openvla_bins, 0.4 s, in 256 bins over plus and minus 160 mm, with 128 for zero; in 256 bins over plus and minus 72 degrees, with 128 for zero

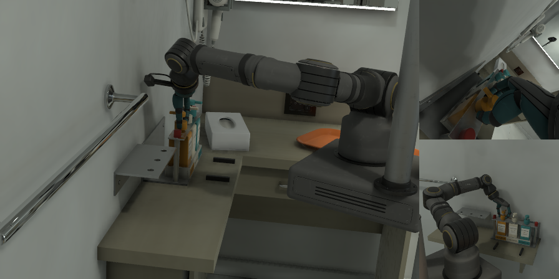R -72 -42 1535, -5 95 31, 10 -30 95, 25, tips 13 20 104, 18 58 105, 3 57 105. Base. Camera 571, 5 -95 -30

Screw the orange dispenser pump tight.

127 128 128 129 110 122 80 125 115 131 128 137 130 128 134 130 128 128 128
